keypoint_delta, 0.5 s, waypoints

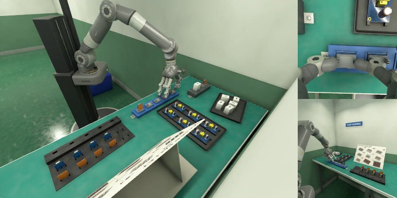R 164 511 772, 15 97 -19, -77 -1 -64, 28, tips 0 -29 158, 30 100 174, 0 23 160, -30 100 174. Base. Camera 564, 0 61 80, 100 0 0

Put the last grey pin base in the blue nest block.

R501506500496501497503501503t500499501i500500500m500500500r500500500
